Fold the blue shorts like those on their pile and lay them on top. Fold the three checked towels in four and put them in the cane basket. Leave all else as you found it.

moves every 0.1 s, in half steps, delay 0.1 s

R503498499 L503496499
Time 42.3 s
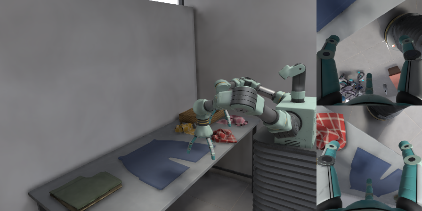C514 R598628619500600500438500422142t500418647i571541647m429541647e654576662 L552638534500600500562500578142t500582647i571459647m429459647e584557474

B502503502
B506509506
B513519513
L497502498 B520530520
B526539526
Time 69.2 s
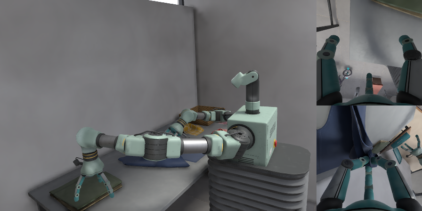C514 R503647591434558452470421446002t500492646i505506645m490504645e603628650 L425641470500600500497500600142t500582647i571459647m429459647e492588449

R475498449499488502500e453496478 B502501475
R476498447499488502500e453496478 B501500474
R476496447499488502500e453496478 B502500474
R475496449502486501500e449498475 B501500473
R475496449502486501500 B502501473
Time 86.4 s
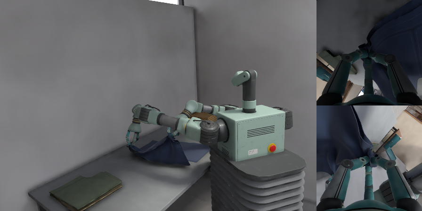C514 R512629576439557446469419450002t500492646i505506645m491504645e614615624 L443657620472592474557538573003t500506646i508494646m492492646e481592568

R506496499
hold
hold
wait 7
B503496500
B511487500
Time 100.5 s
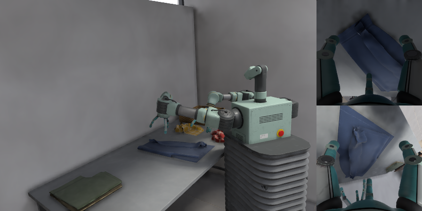C514 R567645634460585467449449431142t500418647i571541646m429541647e656603673 L495648666479598500560513579142t500582647i571459646m429459646e504590594

R446506447493500500500 L489516472514498481500
R451508450493498500500 L490516475513498480500
R456508454493498500500 L490518475513500480500
R458510457493498500500 L490520478513500480500
R461510461493498500500 L492520479513500480500
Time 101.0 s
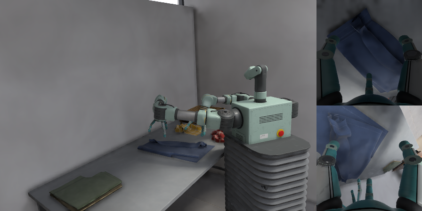C514 R556647624460584462450446433142t500418647i571541646m429541647e645606667 L493653661492599509560497580142t500582647i571459646m429459646e500596584

R466510464494498499500 L493520481513500480500
R470510469494498499500 L494520482514500481500
R475510472494498499500 L495520485514500481500
R479512477493498500500 L495520485514500481500
R484512480493498500500 L496520488513500480500
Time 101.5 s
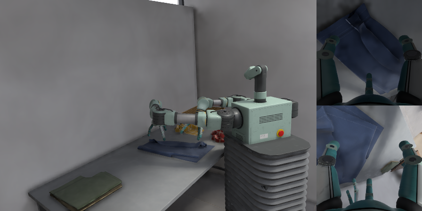C514 R549649617462582457450443435142t500418647i571541646m429541647e638609662 L491658658506598518559481579142t500582647i571459646m429459646e498601576

R488514485493498500500 L496522491513500480500
R493514489493498500500 L500522493512500481500
R495516492 L499522494512500484500
R500518496 L502524497
R502522497 L502524497
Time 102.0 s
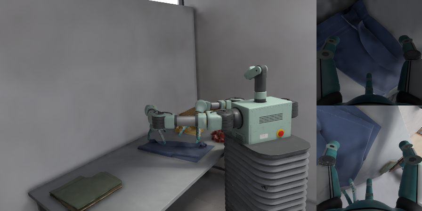C514 R546652615463580453451440437142t500418647i571541646m429541647e636613661 L491662657519595526555467577142t500582647i571459646m429459646e497604572

R503526499 L503524499
R503530499 L503524499
R504530500 L504522500
R504528500500500500500 L504520500
R506524499 L504518500
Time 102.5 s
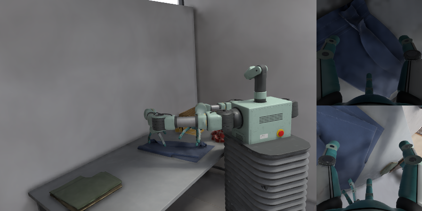C514 R546658615463580453451440437142t500418647i571541646m429541647e637617660 L491668657520594528555466576142t500582647i571459646m429459646e497606572

R504520500 L504514500
R504516500 L504510500
R503512499 L504508500
R504506498
hold
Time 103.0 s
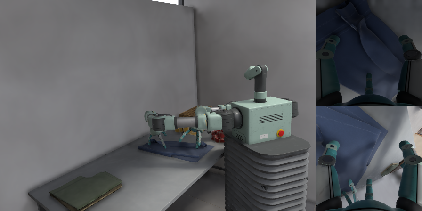C514 R546663615463580453451440437142t500418647i571541646m429541647e637619660 L491671657520594528555466576142t500582647i571459646m429459646e497607573

hold
hold
R504498500 L504496500
R507498504 L508496505
R510498506 L513496510
R513496510 L517496515
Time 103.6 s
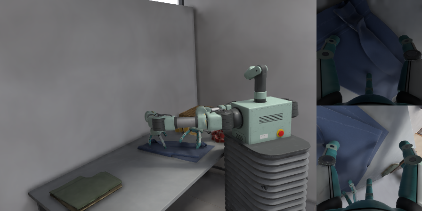C514 R547663616463580453451440437142t500418647i571541646m429541647e637619661 L492672658520594528555466576142t500582647i571459646m429459646e497607574

R518496513 L521496520
R518496516 L525496525501498498500
R522496518500502500500 L525496528
R522498518 L525496528
R522498518 L525494528
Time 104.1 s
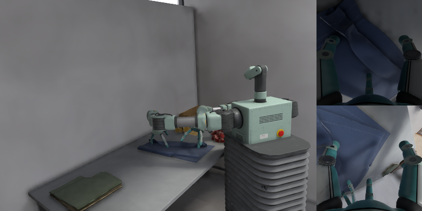C514 R550663619462580453450440437142t500418647i571541646m429541647e641619663 L496672663520594528554465577142t500582647i571459646m429459646e498608578

R522498518 L526494526
R522496518 L526494526
R522496518 L526496526
R522496518 L526496526
R522496518 L524496527
